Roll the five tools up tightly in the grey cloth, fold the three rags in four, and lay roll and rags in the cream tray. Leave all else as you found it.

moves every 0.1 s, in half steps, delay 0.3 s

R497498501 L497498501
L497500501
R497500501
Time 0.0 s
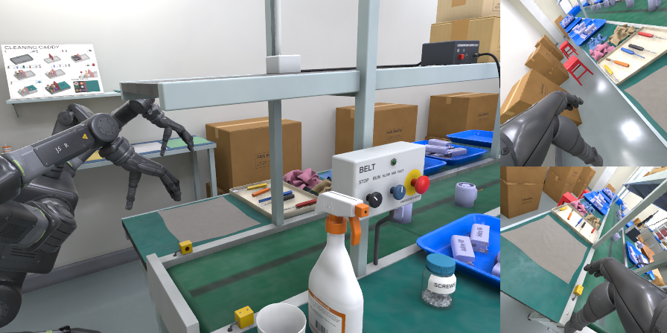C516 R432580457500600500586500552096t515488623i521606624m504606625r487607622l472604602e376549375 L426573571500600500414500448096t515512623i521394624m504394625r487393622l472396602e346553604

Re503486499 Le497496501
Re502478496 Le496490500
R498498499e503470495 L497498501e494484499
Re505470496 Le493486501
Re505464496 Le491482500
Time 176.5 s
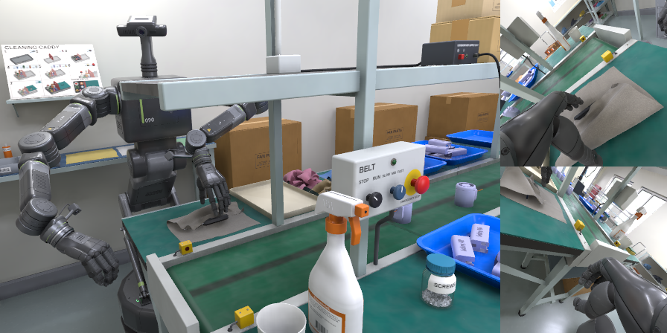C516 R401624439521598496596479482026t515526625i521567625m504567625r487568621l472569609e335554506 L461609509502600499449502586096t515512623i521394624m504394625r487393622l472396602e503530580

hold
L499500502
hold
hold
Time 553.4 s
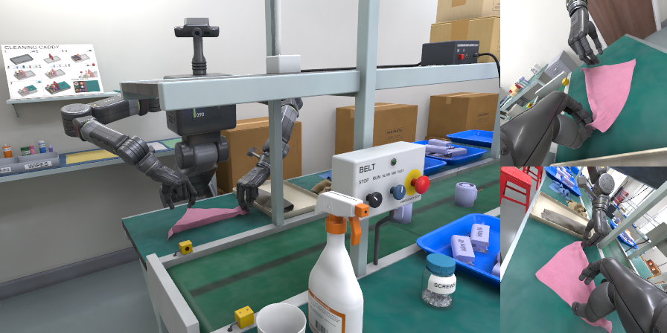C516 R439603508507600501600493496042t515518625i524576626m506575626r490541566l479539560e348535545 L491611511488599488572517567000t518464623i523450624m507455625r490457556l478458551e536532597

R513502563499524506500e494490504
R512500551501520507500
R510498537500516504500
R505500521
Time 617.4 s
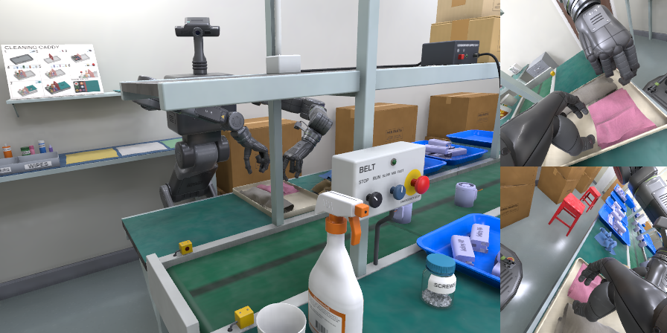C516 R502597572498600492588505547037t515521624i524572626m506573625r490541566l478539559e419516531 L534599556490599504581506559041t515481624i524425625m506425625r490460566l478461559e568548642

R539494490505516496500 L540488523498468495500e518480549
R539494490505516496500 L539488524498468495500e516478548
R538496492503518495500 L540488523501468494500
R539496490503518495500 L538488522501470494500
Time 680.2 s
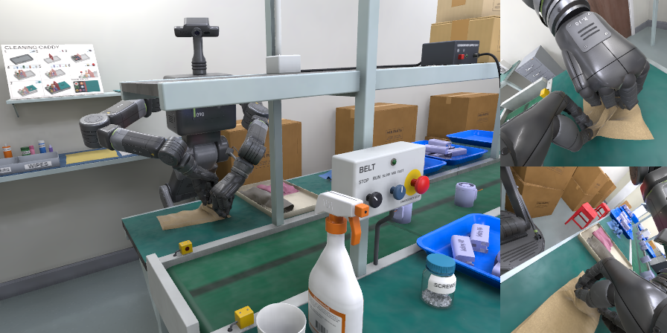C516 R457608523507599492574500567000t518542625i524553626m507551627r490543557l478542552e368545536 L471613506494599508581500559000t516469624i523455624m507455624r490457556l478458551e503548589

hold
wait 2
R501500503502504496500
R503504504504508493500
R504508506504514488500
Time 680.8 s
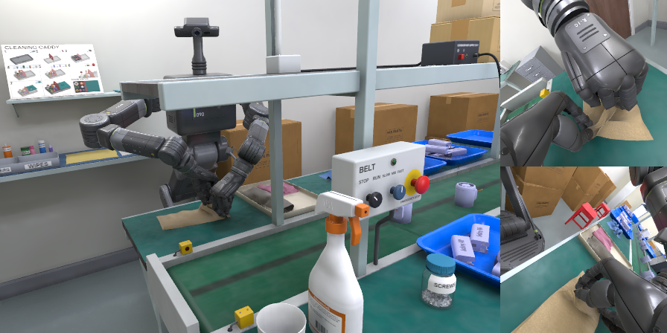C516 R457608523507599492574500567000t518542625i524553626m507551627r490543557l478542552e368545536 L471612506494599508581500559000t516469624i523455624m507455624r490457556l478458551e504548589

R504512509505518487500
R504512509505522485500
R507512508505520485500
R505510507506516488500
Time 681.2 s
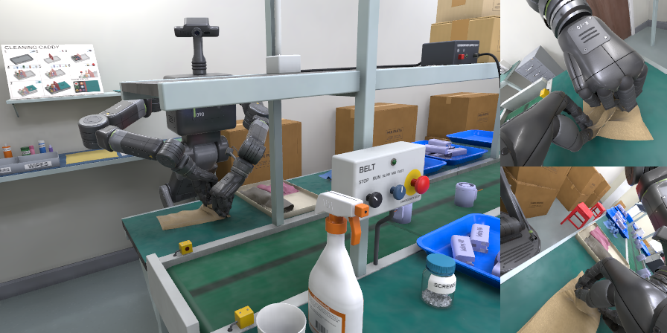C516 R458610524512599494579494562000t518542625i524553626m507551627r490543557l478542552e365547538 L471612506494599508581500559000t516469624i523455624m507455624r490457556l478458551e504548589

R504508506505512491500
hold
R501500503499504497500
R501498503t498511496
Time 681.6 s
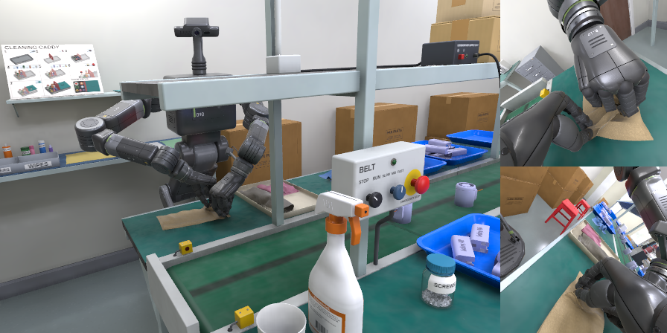C516 R459612525520598496585484551000t518542625i524553626m507550627r490543557l478542552e361549540 L471612506494599508581500559000t516469624i523455624m507455624r490457556l478458551e504548589

R501498503500500500500t498510497
hold
hold
R503498504t498507498i499496499m499495497
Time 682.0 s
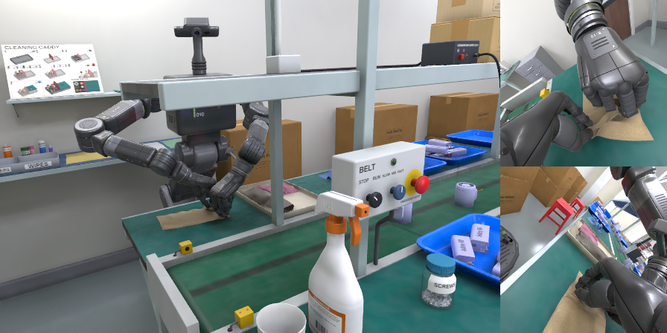C516 R459613525522597496586483548000t518542625i524554626m507550627r490543557l478542552e361549541 L471612506494599508581500559000t516469624i523455624m507455624r490457556l478458551e504548589

R506498505t497495499i500506500m499506499r500498503l500500501
R508498506t497482499i500514499m499516498r501497505l501498505
R508496506t497478500i500518500m499522499r500499505l501498507
R506496505t499482500i500515500m500518500r500500503
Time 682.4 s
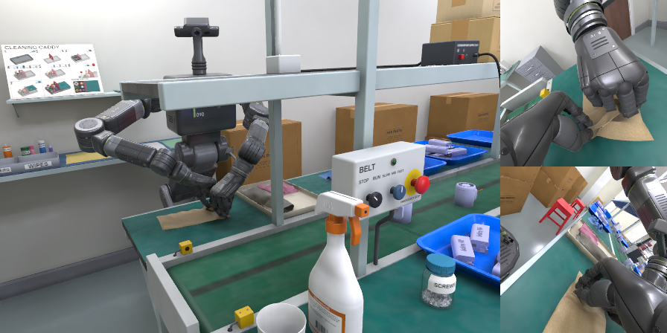C516 R459613525522597496586483549000t518542625i524554626m507551627r490543557l478542552e361549540 L471612506494599508581500559000t516469624i523455624m507455624r490457556l478458551e504548589

R506496505r500500502l500499503
R506496505t500495500m500503500r500500502e505494496
R508496506t500497500r500500502
R508496506r500500502
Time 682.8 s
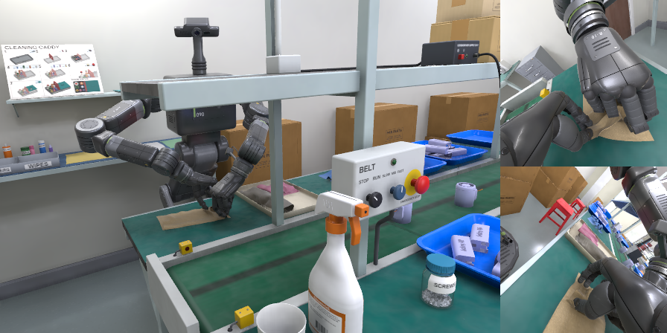C516 R461613526522597496586483549035t515522625i524572626m506572626r490541563l479540558e362549540 L471612506494599508581500559000t516469624i523455624m507455624r490457556l478458551e504548589

R508496506t500500499r500500502
R506496505t500501500
R507496504
R507496504
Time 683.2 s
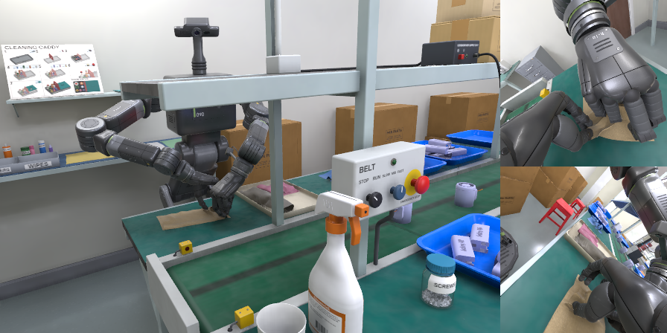C516 R462612527522598496586483549040t515519624i524574626m506574626r490540565l479539559e363549539 L471612506494599508581500559000t516469624i523455624m507455624r490457556l478458551e504548589

R506496505
hold
hold
hold
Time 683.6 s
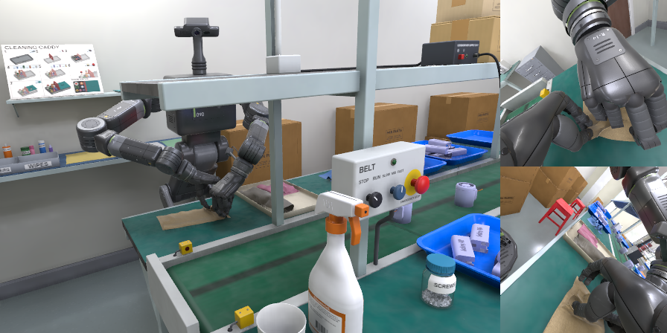C516 R463612527522597496586483549039t515520624i524574626m506574626r490540566l479539559e364549539 L471612506494599508581500559000t516469624i523455624m507455624r490457556l478458551e504548589

R502500501499502502500
R502502501499504506500
R504502502499506511500
R504502502498508513500
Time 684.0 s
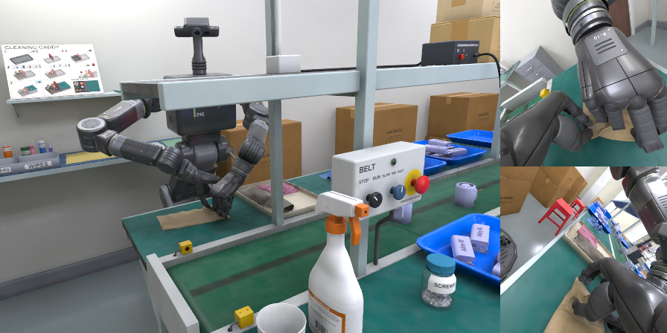C516 R464612527522598496586483548039t515520624i524574626m506574626r490540566l479539559e364549539 L471612506494599508581500559000t516469624i523455624m507455624r490457556l478458551e504548589

R504504502498508513500
R504504502498508513500
R504506502498508513500
R504506500498510513500
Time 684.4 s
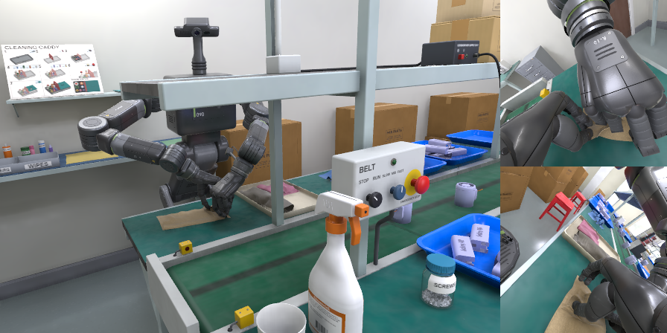C516 R464613527514599494589490544039t515520624i524574626m506574626r490540566l479539559e366547538 L471612506494599508581500559000t516469624i523455624m507455624r490457556l478458551e504548589

R502506501497508510500
R502506501499506506500
R501506503500502504500
hold
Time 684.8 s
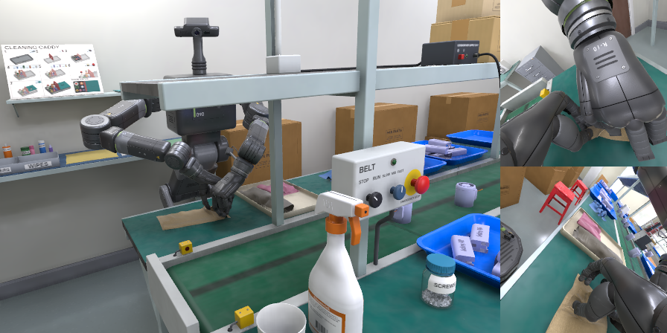C516 R464614527505600492592498539038t515520624i524574626m506574626r490540566l479539559e368546536 L471612506494599508581500559000t516469624i523455624m507455624r490457556l478458551e504548589

Rt501499500
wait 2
R496506500t501505500i500495500m500494500
R494506499
R491506500t500505500m500494500
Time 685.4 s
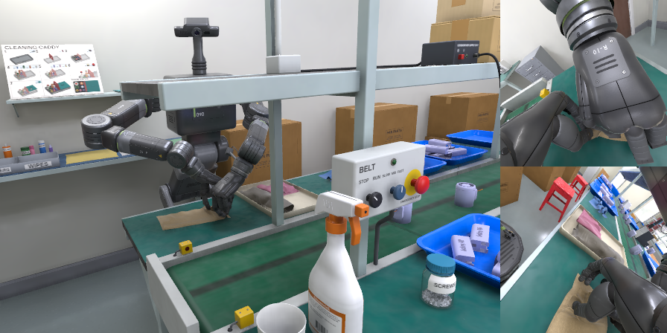C516 R465614527504600492593500538039t515519624i524573625m506574626r490540566l479539559e369546536 L471612506494599508581500559000t516469624i523455624m507455624r490457556l478458551e504548589

R489506499t500505500i499493500m500494500
R489506499m500494500
R489506499t500504500i500493499m500494499
R489506499t500504500i500491499m500494500
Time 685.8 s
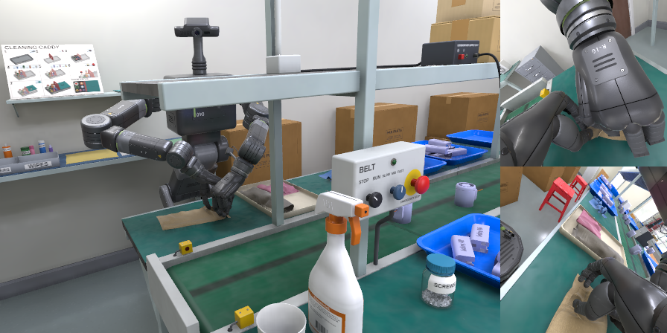C516 R464614526504600492593499538030t515524624i524572626m506567626r490540566l479539559e368546536 L471612506494599508581500559000t516469624i523455624m507455624r490457556l478458551e504548589

R489506499t500504500m500495500
R489506499t500504500i500494500m500495500
R489506499t500504500i500494500m500495500
R489506499t500504500i500493500m500495500
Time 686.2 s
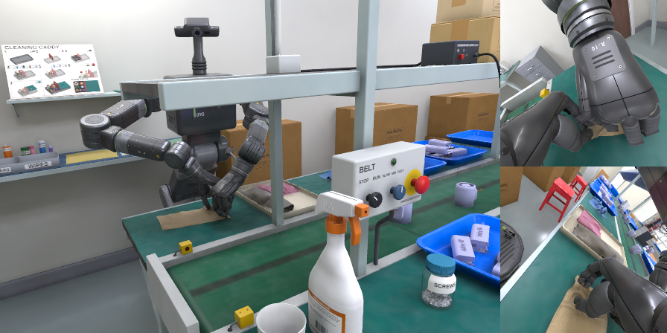C516 R463614526504600492593499538017t515530624i524565626m506559626r490540566l479539559e367546536 L471612506494599508581500559000t516469624i523455624m507455624r490457556l478458551e504548589

R489506499t500504500i499492499m500495500
Rt500504500i499491499m500494500
Rt500504500i499491499m500494500
Rt500505500i500492499m500494499
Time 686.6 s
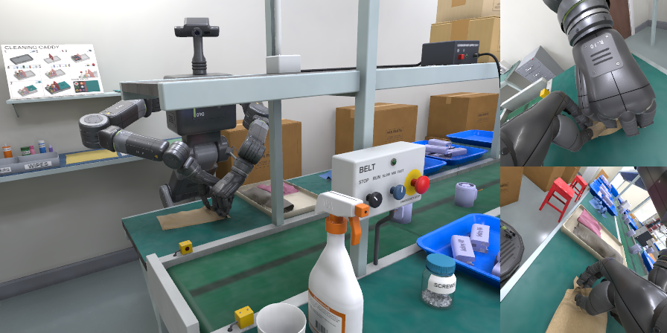C516 R462614525504600492593499538008t515534624i524561626m506553626r490540566l479539559e367545537 L471612506494599508581500559000t516469624i523455624m507455624r490457556l478458551e504548589

R495504502t500507500i500492499m500499499
Rt500503499i499492498
Rt500508498i498495499m499494498
Rt501515495i497493497m499490496r500500498l500500499
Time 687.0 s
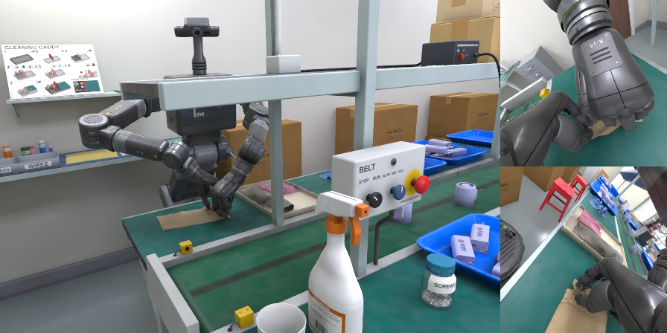C516 R461613525504600492593499538003t515534626i525554626m507552627r490540566l479539559e366545537 L471612506494599508581500559000t516469624i523455624m507455624r490457556l478458551e504548589

Rt502522493i497490496m499488495r500500497l501500497
Rt503524492i497489496m499488494
Ri497490496r500500497l501501497
Rr500500497l501500498
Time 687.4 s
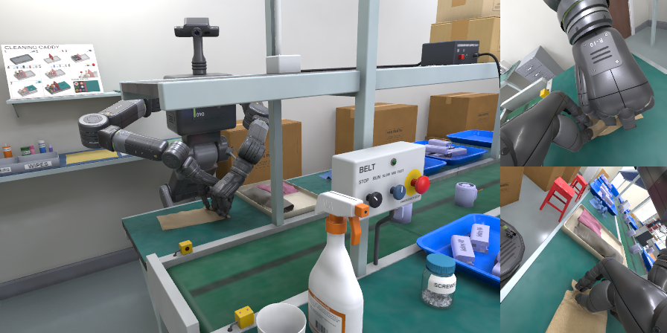C516 R461613525504600492593500538001t514534625i524551626m507550627r490540564l479539558e366545537 L471612506494599508581500559000t516469624i523455624m507455624r490457556l478458551e504548589

Rl500500498
Rr500500497l500500498
Rl500500498
R495502504r500501497l500501498 L501494503
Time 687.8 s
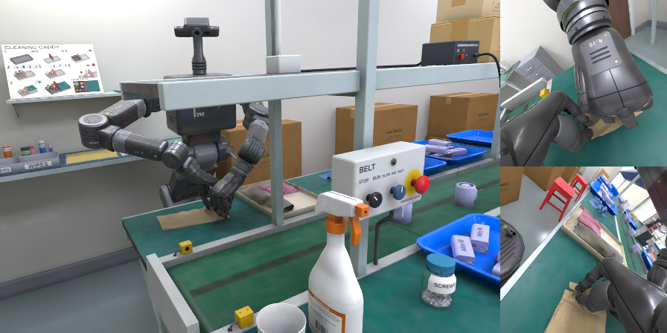C516 R461613525504600492593500538000t514534626i523548625m509550627r490540560l479539554e366545537 L471612506494599508581500559000t516469624i523455624m507455624r490457556l478458551e504548589

R495496504l500501498 L500490504
R498486504r500501498 L500484504
R500476504r500501498l500501499 L502478505
R500464504 L499468506
R499456506498498499500r499501499l500501499e492478498 L500460509
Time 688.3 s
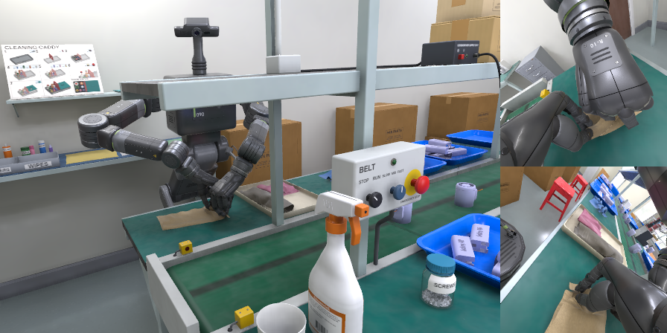C516 R460613525503600492593500538000t514534626i523547625m509550627r490541557l479540552e366545537 L471611506494599508581500559000t516469624i523455624m507455624r490457556l478458551e506548589

R499448506498496499500r499502499e492476498 L497452510e531478500
R499444506500494500500e495476497 L499446511
R498442508500494500500 L497440510
R498440508498494499500 L498440508
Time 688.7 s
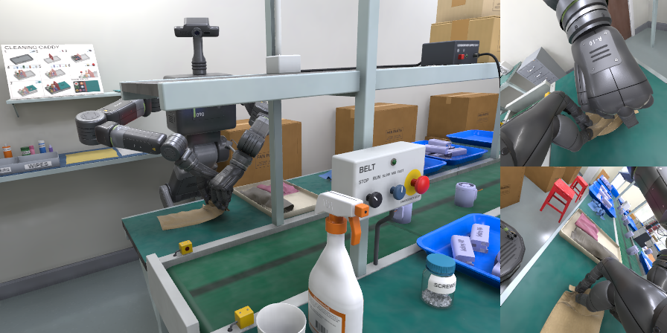C516 R460605526504600491592500539000t514534626i523547624m509550627r490542556l478542551e364541536 L471604507494600508581500559000t516469624i523455624m507455624r490457556l478458551e512546590

R498440508498494499500 L498440508
R498442508500494500500 L497442510e515462497
R500446509500494500500 L498446508e513460496
R499458506 L499458506
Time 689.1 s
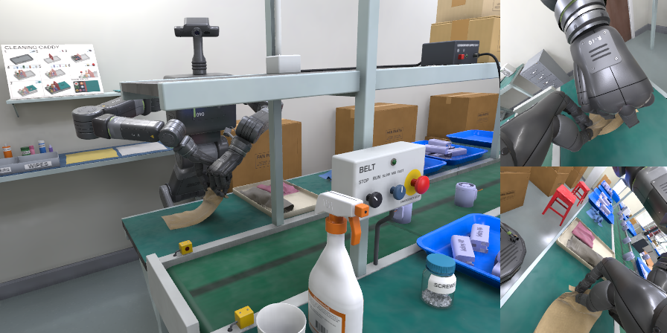C516 R460593527504599491590500543000t514534626i523547624m509550627r490543556l478542551e363537536 L470593508494600508581500559000t516469624i523455624m507455624r490457556l478458551e517541590

R500474504500498500500 L497474505
R501488503
L501496503
hold
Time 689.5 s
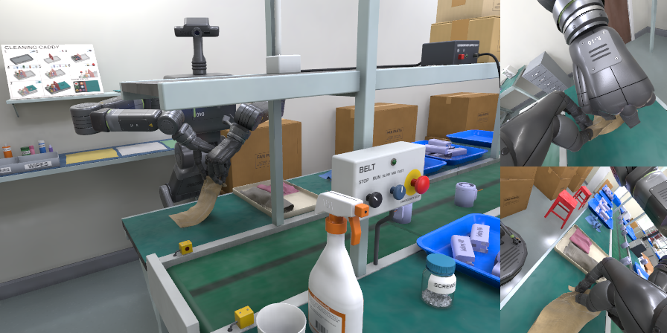C516 R460585527505599491589500545000t514534626i523547624m509551627r490543556l478542551e362534536 L470585509494599508581500559000t516469624i523455624m507455624r490457556l478458551e520535590

hold
R503482504498498499500 L503482504
R504466505 L504466505498500499500
R508446506496498498500 L508444506496502498500
R509434509 L509432509
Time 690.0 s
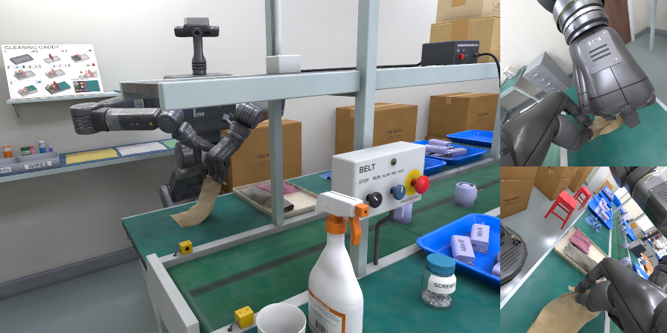C516 R460584528505599491589500546000t514534626i523547624m509551627r490543556l478542551e362534536 L470584509494599508581500559000t516469624i523455624m507455624r490457556l478458551e520534590

R510424507496496500500e508470493 L509426509496502498500
R510424507 L509424509e510454503
R510426507496496498500 L510426507497500496500e507444504
R510426507 L512424508497500496500e504442502
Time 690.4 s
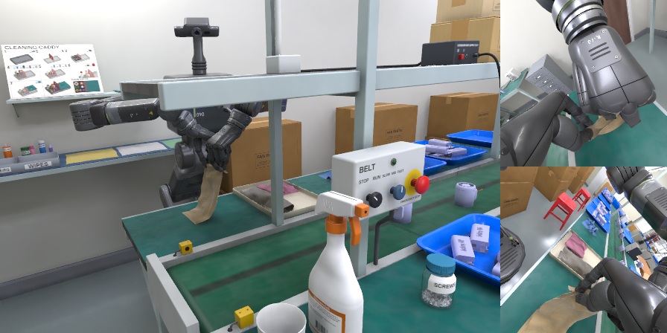C516 R461572528506599489588500547000t514534626i523547624m509551627r490543556l478542551e363530535 L471572510495600506581500558000t516469624i523455624m507455624r490457556l478458551e523528591

R515432510496496498500 L514432512e508454506
R523440512 L522440514498502499500
R536452518498498499500 L537452516
R545464521 L547464522
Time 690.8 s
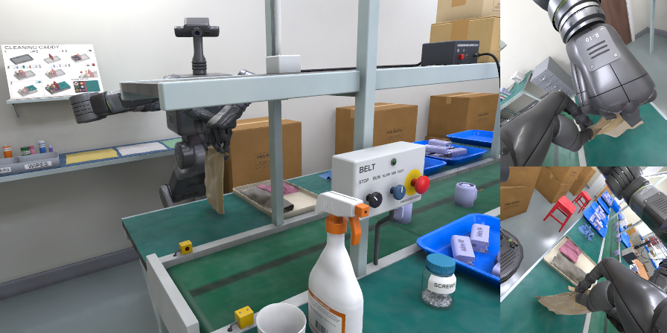C516 R463558529508599487587500549000t514534626i523547624m509551627r490543556l478542551e366524534 L474557511497600505581499558000t516469624i523455624m507455624r490457556l478458551e526518592

R558478527 L558478527498500499500
R568488530 L566490529
R571496532498500499500 L571494532
R573498533e567490487 L573498533
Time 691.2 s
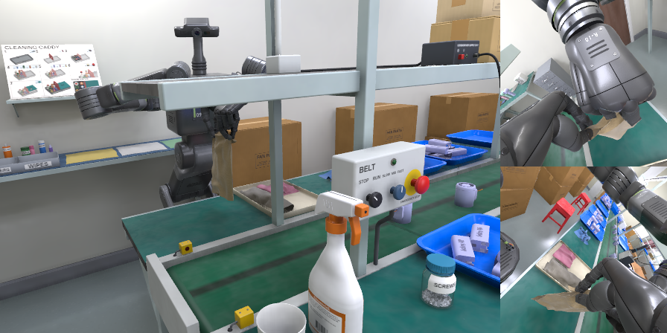C516 R472551533508599486587500550000t514534626i523547624m509551627r490543556l478542551e375521531 L482550515498600504582500558000t516469624i523455624m507455624r490457556l478458551e533515596

R573498533e568488490 L573498533
R573496533e571484493 L573498533
R570498534 L573496533
R573496533 L573496533
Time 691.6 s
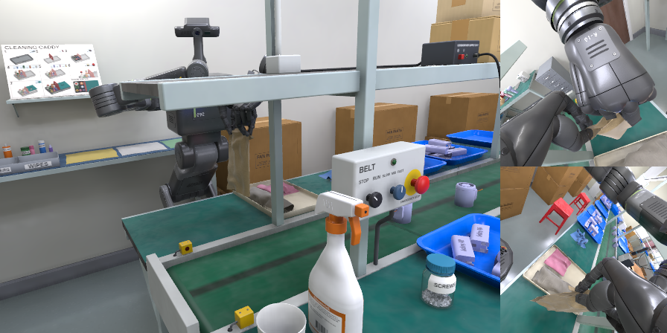C516 R487550539508599486587500550000t514534626i523547625m509551627r490543556l478542551e388519528 L497550520498600503582500558000t516469624i523455624m507455624r490457556l478458551e543516603

R573498533 L573498533
R573498533 L573498533
R573498533 L573498533
R573496533e572488512 L573496533
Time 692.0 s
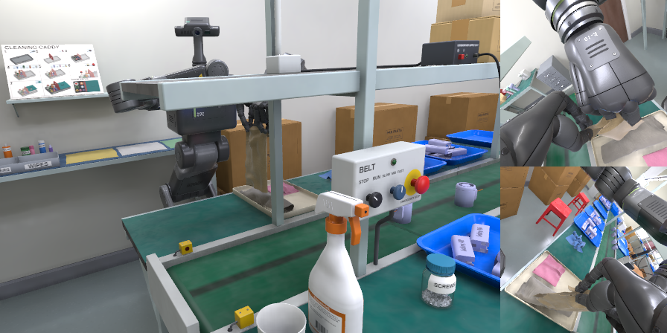C516 R501550545508599486587500550000t514534626i523547625m509551627r490543556l478542551e403517528 L511550527498600503582500558000t516469624i523455624m507455624r490457556l478458551e552517610

R571496532 L571498532
R571496532 L571498532e526500533
R570500531 L570498531e522498531
R568502530 L569500528e519500525
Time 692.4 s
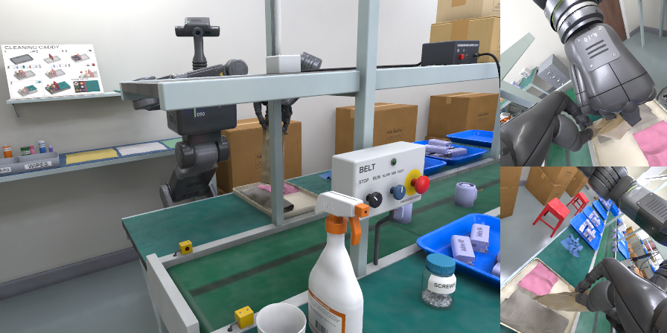C516 R516550552508599486587500550000t514534626i523547625m509551627r490543556l478542551e417515531 L526550533498600503582500558000t516469624i523455624m507455624r490457556l478458551e558519617

R559502526 L559502526e514504521
R550504521 L550506521e511506514
R545504516 L545504518500502500500e508504511
R544508516 L542508515
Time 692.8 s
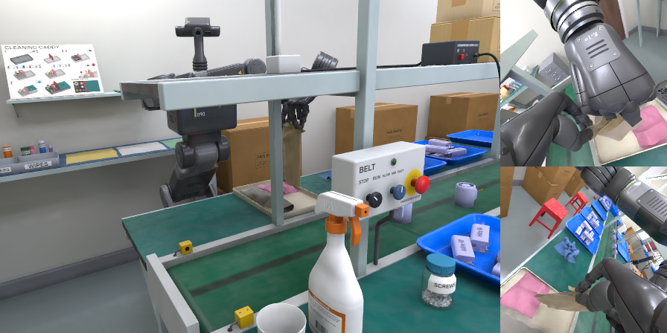C516 R530551557508599486587500550000t514534626i523547625m509550627r490543556l478542551e431514535 L540550539498600503582500558000t516469624i523455624m507455624r490457556l478458551e563519623

R542510515 L542508515
R541508516500502500500 L542508515
R543508517 L542508515
R541508516 L539508516501502498500
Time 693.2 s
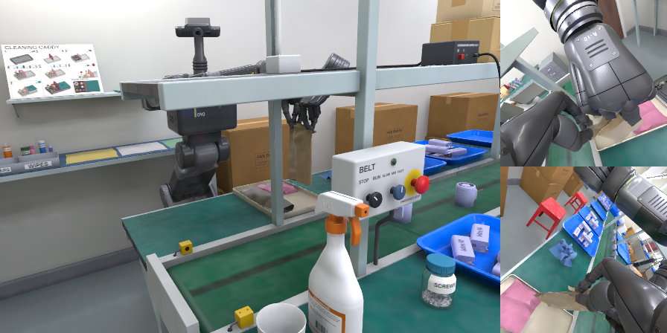C516 R540552561508599486587500550000t514534626i523547625m509550627r490543556l478542551e440515540 L550552542498600503582500557000t516469624i523455624m507455624r490457556l478458551e564520626

R534508513 L534506513
R522504509 L524504510
R511500505499502497500 L511502505500500500500
R502498501
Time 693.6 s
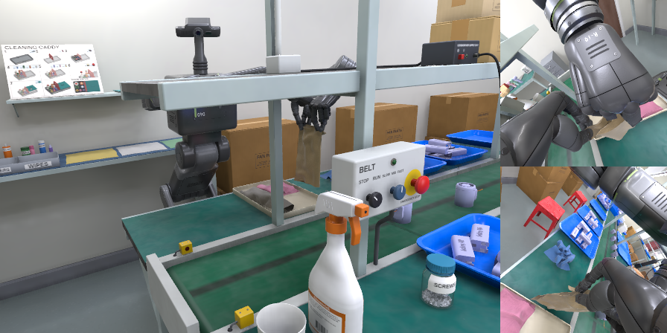C516 R548555564507599486587501549000t514534626i523547625m509550627r490543556l478542551e448517546 L558554545498600503583500556000t516469624i523455624m507455624r490457556l478458551e565521627

hold
hold
hold
hold
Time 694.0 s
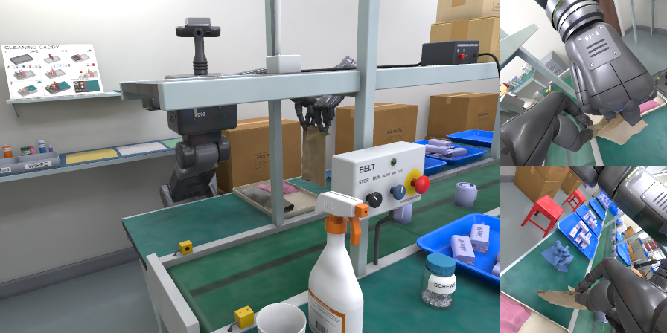C516 R550555564508599485587500548000t514534626i523547625m509550627r490543556l478542551e450517547 L560555545498600503583500556000t516469624i523455624m507455624r490457556l478458551e565522627

hold
R495496502 L494496499
L493496496
hold
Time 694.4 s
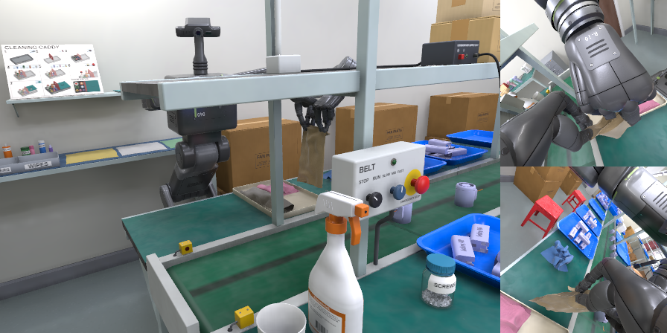C516 R550555564508599485587500548000t514534626i523547625m509550627r490543556l478542551e450517547 L560555545498600503583500556000t516469624i523455624m507455624r490457556l478458551e565522627

R496498500 L497498501
hold
hold
hold
